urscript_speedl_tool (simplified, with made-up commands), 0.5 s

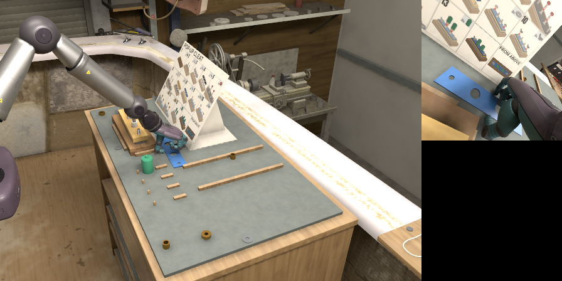R -139 781 1205, 0 100 0, 93 0 37, 32, tips 16 15 109, 16 79 109, 6 43 74, -10 40 66, -21 39 60. Base. Camera 792, 0 52 85, 100 0 0

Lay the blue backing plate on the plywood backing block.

speedl(in_tool([0.001, 0.000, -0.009, 0.00, 0.00, 0.00]), a=5)
rq_move(225)
set_thumb([0.000, 0.006, -0.002])
set_index([0.001, -0.008, -0.002])
set_middle([0.000, 0.001, -0.006])
set_ring([0.000, 0.002, -0.004])
set_little([-0.001, 0.001, -0.004])
set_base([0.000, 0.000, 0.000])
